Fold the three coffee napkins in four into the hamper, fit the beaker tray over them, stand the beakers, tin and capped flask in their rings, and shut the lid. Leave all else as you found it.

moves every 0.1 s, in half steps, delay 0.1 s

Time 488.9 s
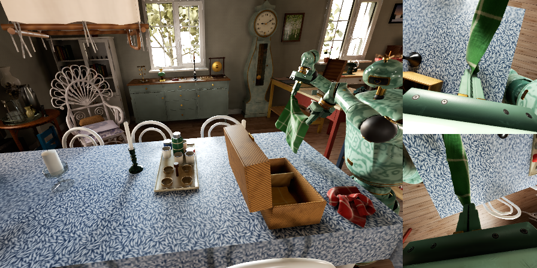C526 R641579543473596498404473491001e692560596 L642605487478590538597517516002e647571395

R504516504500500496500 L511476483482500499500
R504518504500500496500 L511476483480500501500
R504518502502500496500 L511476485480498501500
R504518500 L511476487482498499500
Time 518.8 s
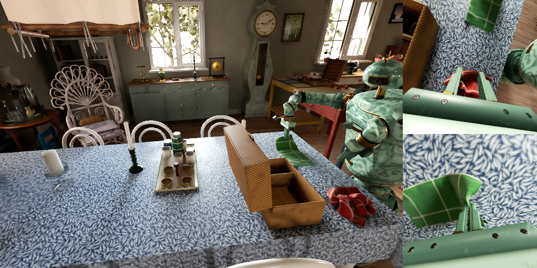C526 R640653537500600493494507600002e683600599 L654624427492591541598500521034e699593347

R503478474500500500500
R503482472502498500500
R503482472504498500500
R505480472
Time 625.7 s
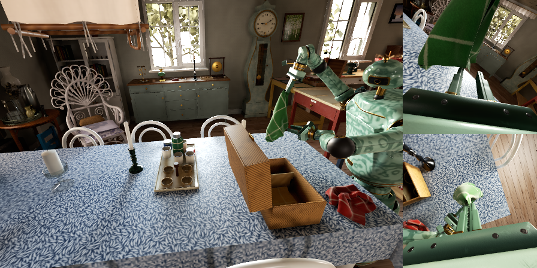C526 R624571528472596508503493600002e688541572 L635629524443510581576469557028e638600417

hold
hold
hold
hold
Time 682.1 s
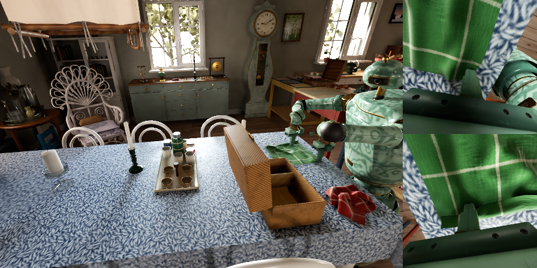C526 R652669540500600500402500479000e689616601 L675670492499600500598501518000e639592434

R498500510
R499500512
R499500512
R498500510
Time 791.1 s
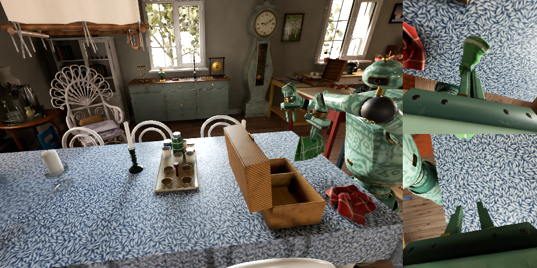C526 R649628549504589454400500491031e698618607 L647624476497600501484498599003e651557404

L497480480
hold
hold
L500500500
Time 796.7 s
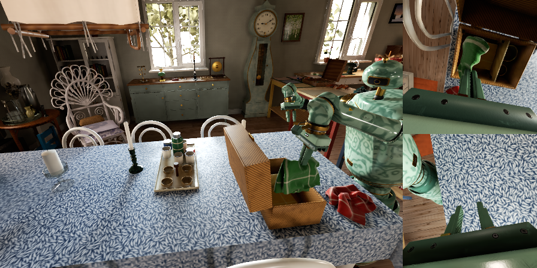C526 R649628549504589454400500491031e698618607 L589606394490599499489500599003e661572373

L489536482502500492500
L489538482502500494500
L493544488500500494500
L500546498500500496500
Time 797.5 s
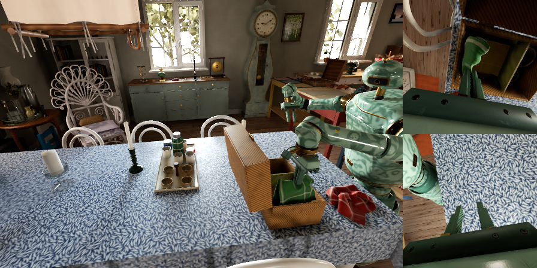C526 R649628549504589454400500491031e698618607 L587626390500600500490500599003e657581374

L502498500
hold
hold
hold
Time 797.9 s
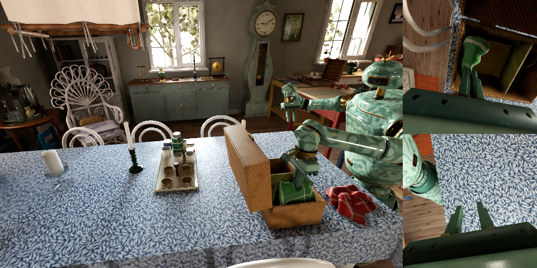C526 R649628549504589454400500491031e698618607 L586626390500600500490500599003e657581374

hold
hold
hold
hold
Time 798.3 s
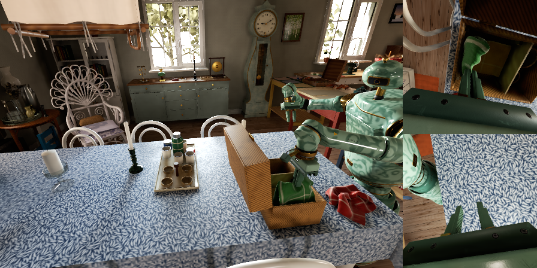C526 R649628549504589454400500491031e698618607 L586626390500600500490500599003e657581374

hold
hold
hold
hold
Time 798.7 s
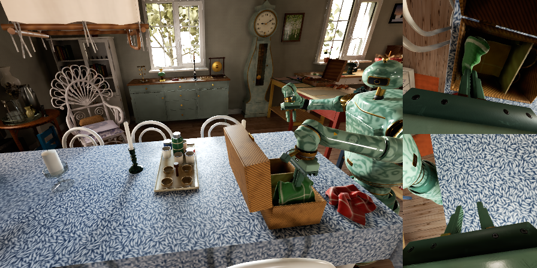C526 R649628549504589454400500491031e698618607 L586626390500600500490500599003e657581374

hold
hold
hold
L498512510
L497524518
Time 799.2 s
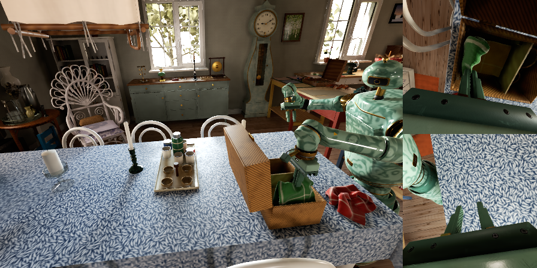C526 R649628549504589454400500491031e698618607 L586626390500600500490500599003e657581374

L495530520
L495530520
L497530522
L497526522
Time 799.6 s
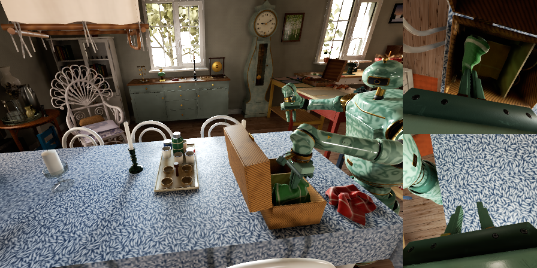C526 R649628549504589454400500491031e698618607 L585632394500600500490500599003e655583375

L497526522
L499526522
L499528522
L499528522
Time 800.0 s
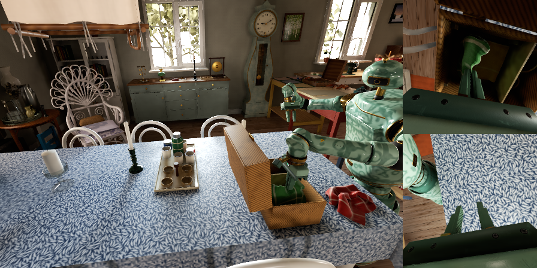C526 R649628549504589454400500491031e698618607 L585639400500600500490500599003e654586377

L499528522
L499526522
L497524522502500500500
L497524522
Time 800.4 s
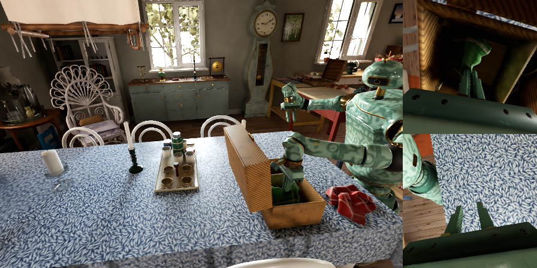C526 R649628549504589454400500491031e698618607 L584645404500600500490500599003e652588378

L497524524
L499524526
L499526524
L499524522
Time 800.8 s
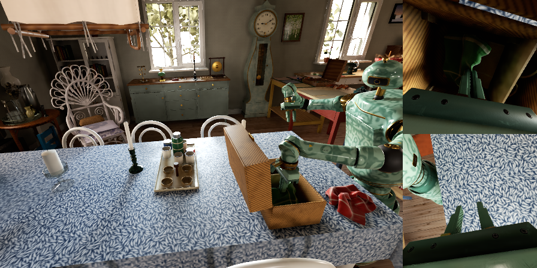C526 R649628549504589454400500491031e698618607 L584651410500600500490500599003e650591381

L499524524
L497524526
L497524524
L499524522
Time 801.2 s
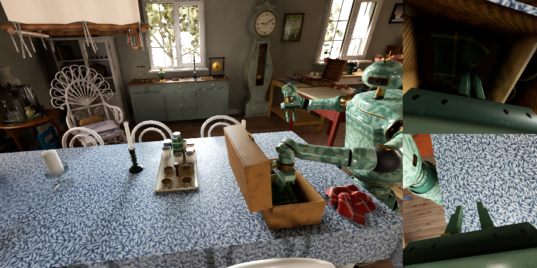C526 R649628549504589454400500491031e698618607 L583656414500600500490500599003e649593384

L499522524
L497520522
L499512514
hold
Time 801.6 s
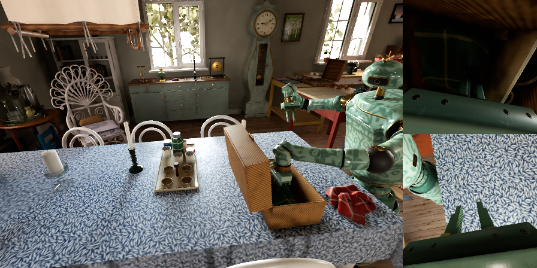C526 R649628549504589454400500491031e698618607 L583661419500600500490500599003e647596387

hold
hold
hold
L502500500500500500513
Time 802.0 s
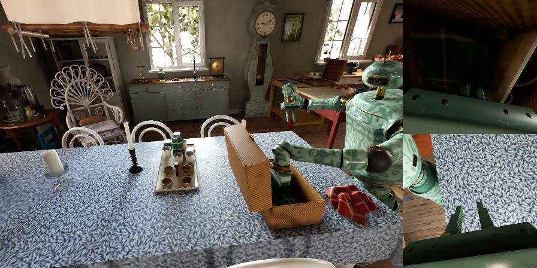C526 R649628549504589454400500491031e698618607 L582662420500600501490499599003e647596387

hold
hold
L500498500
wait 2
L502496500
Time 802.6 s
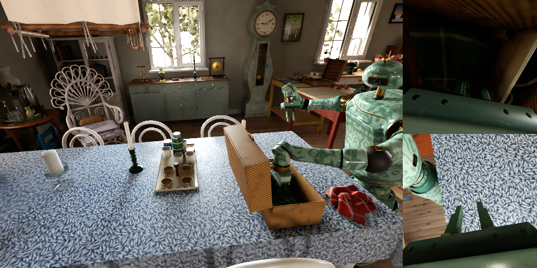C526 R649628549504589454400500491031e698618607 L582662420500600501490499599016e647596387

L500480502
L500464502498498500500
L502458502
L504460500e502474500
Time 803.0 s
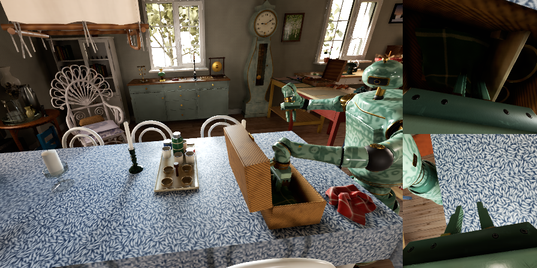C526 R649628549504589454400500491031e698618607 L582657420500600500489500599016e647594387

L504460498
L504460498
L504462498
L504460496
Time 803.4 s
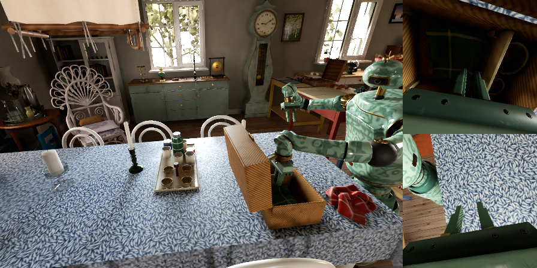C526 R649628549504589454400500491031e698618607 L583649420500600500489500599016e647589387

L512464489
L519466481
L523468477
L523466477
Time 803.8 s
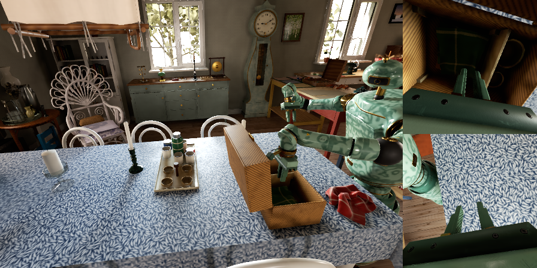C526 R649628549504589454400500491031e698618607 L585641417500600500489500599016e649586384

L523466477
L523466477
L523468477
L523470479
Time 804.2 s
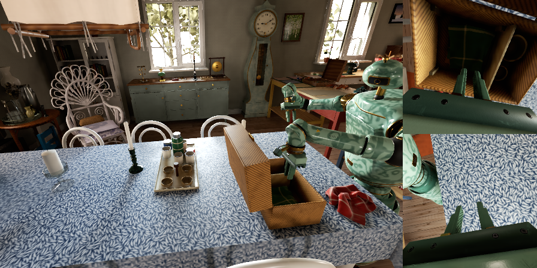C526 R649628549504589454400500491031e698618607 L591633412500600500489500599016e655582377

L515480487
hold
hold
hold
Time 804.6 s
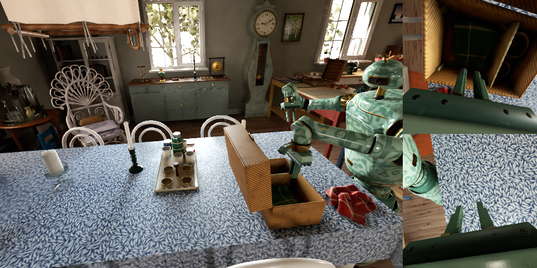C526 R649628549504589454400500491031e698618607 L592631410500600500489500599016e656581375

L536490494500502500515
L570480489
L585474484500502500500
L585476484
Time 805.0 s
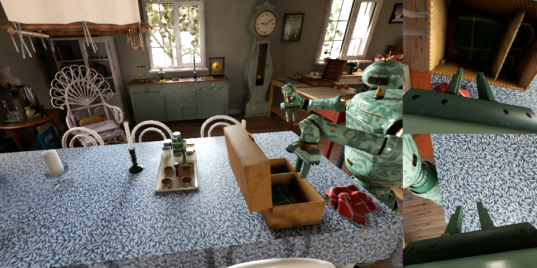C526 R650627549504589454400500491031e698618607 L604628408499600500490500599031e664580367

L583478486500502498500
L579480486500502498500
L552486492
hold
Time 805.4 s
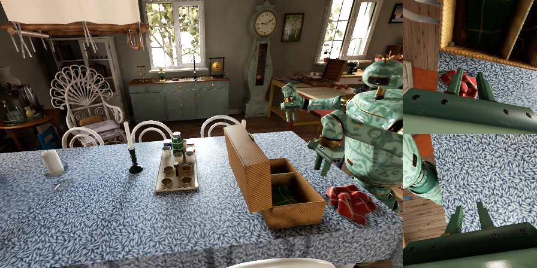C526 R650628549504589454400500491031e698618607 L618624405499600500491500600031e672581360

hold
hold
L538504496500504500500
L572512493500508500500
